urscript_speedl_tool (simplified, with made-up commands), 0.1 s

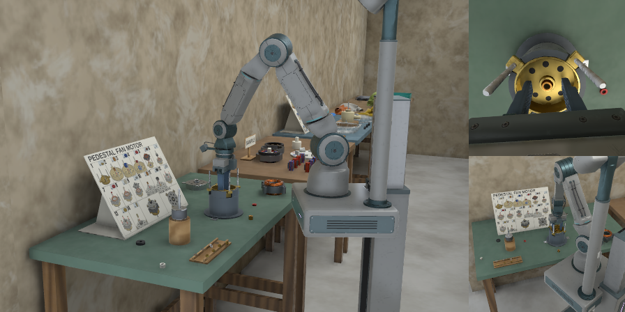R -34 532 1936, -1 100 1, 37 0 93, 44. Base. Camera 1450, 0 21 98, 100 -1 0

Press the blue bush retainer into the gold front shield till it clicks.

speedl(in_tool([0.000, -0.001, -0.019, 0.00, 0.00, 0.00]), a=5)
rq_move(152)
set_base([0.000, 0.000, 0.00])
